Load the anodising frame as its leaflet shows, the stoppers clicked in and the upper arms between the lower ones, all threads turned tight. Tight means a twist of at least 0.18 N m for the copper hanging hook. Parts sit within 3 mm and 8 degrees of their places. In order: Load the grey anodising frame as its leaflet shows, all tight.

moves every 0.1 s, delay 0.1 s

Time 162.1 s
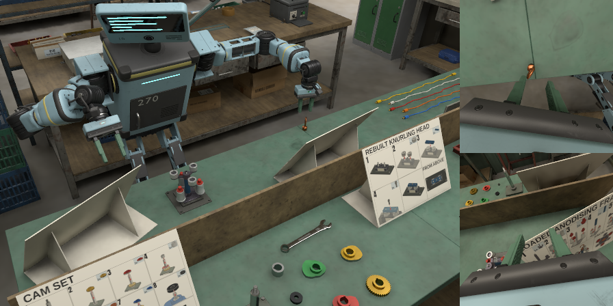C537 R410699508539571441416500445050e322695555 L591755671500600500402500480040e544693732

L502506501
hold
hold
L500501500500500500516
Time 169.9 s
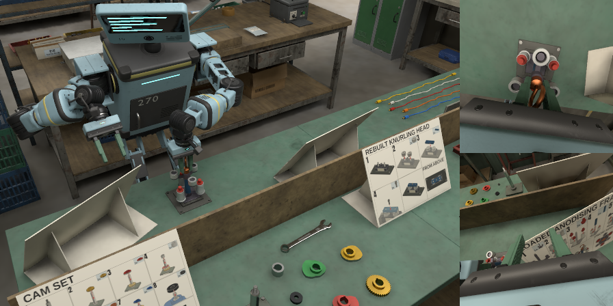C537 R410699508539571441416500445050e322695554 L459745550500600500404500473023e502696614

L500502499500557501500
L500502499500557501500
L500502499499557501500
L500502500500557501500
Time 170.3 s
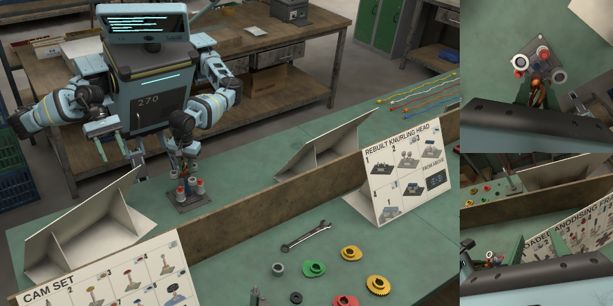C537 R410699508539571441416500445050e322695554 L459745550501600500415501553023e502696614

L500502499500557501500
L500502499500557501500
L500502499500557501500
L500502500501557501500
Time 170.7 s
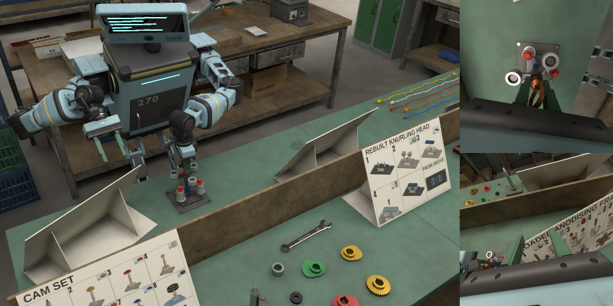C537 R410699508539571441416500445050e322695554 L459745550500600499482501598023e502695615

L500502500501557501500
L500501500501557501500
L500501500500557501500
L500501500500557500500
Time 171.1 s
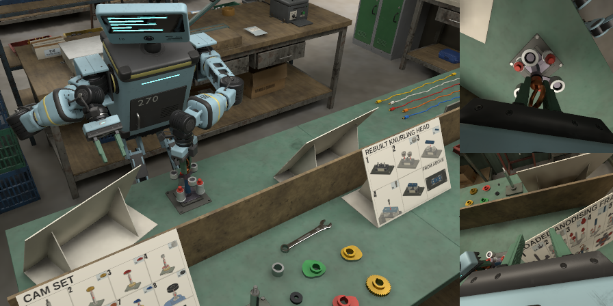C537 R410699508539571441416500445050e322695554 L459745550500600499561501579023e502695615

L500501500500556500500
L500501500500556501500
L500501500500557501500
L500501500500557501500
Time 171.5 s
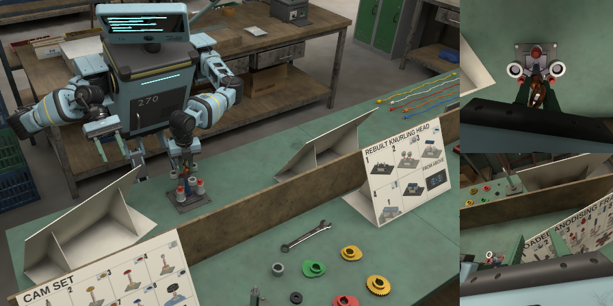C537 R410699508539571441416500445050e322695554 L459745550500600500600500507023e502694615

L500501500500552501500
L500501500500533501500
hold
hold
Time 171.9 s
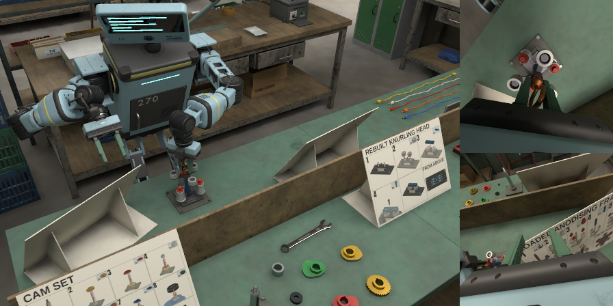C537 R410699508539571441416500445050e322695554 L459745550500600500591500458023e502694615

hold
L500501500500500501529
hold
hold
L500500500500500500500
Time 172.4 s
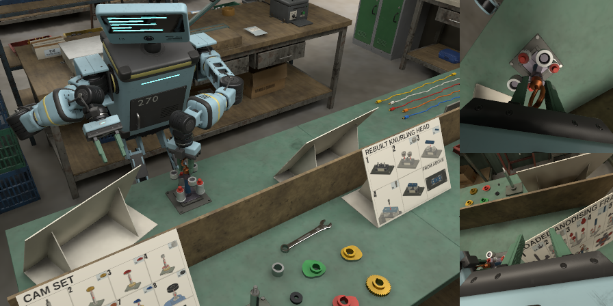C537 R410699507539571441416500445050e322695554 L459745550500600500591500458046e502695615

hold
hold
L500500500500487500500
L500500500500463500500
